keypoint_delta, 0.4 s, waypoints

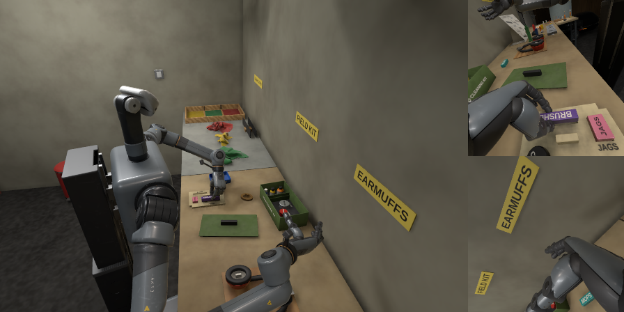R 219 602 642, 10 -4 99, 93 36 -8, 96, tips 17 -13 122, 29 106 123, 6 107 125, -18 107 121. L -125 863 1123, -32 94 -8, -45 -8 89, 4, tips 16 -31 123, 25 -59 124, 6 -45 64, -14 -43 57. Base. Camera 1709, -1 48 88, 100 1 0

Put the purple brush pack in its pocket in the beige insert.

R500500500t500500500i500500500m500500500r500500500 L500502499503500497499499505t505483495i499515493m500500500r500500500 B500500500
